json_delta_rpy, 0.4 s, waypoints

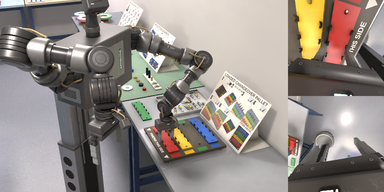R 452 -447 461, 0 0 -100, 0 -100 0, 110. L 318 196 41, 0 0 -100, -63 -78 0, 55. Base. Camera 977 -1086 1107, -46 74 -49, 85 52 -1

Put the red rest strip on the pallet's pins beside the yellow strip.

{"right": {"position": {"x": -0.3, "y": 0.7, "z": 0.4}, "rotation": {"roll": -0.1, "pitch": 0.0, "yaw": 0.0}}, "left": {"position": {"x": -0.7, "y": 1.7, "z": -1.1}, "grip": 0.61}}
